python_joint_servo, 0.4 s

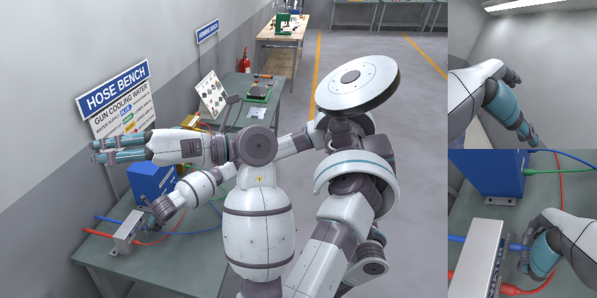R joints 80 -4 -71 64 28 -95 173, 834 198 41, 55 36 -75, -11 -86 -50, 0, tips 23 46 133, 29 71 134, 9 54 83. L joints 72 65 8 130 33 -92 94, 569 493 755, 95 -16 -28, -27 -87 -41, 119, tips 21 14 152, 30 -130 154, 6 -130 154. Torso joints 508. Base. Camera 255 886 1058, 23 -79 -57, -97 -26 -4
right.servo_j([1.394, -0.061, -1.232, 1.120, 0.497, -1.656, 3.023])
right.gripper.move(0.000)
right.move_thumb(0.023, 0.046, 0.133)
right.move_index(0.029, 0.071, 0.134)
right.move_middle(0.009, 0.054, 0.083)
left.servo_j([1.251, 1.128, 0.139, 2.266, 0.583, -1.610, 1.635])
left.gripper.move(0.119)
left.move_thumb(0.021, 0.014, 0.152)
left.move_index(0.030, -0.130, 0.154)
left.move_middle(0.006, -0.130, 0.154)
torso.move(0.508)
base.move(0.000, 0.000, 0.000)

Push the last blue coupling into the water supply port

right.servo_j([1.401, -0.070, -1.228, 1.087, 0.497, -1.638, 3.006])
right.move_thumb(0.027, 0.064, 0.122)
right.move_index(0.031, 0.054, 0.125)
right.move_middle(0.009, 0.054, 0.079)
left.servo_j([1.249, 1.126, 0.135, 2.264, 0.579, -1.608, 1.635])
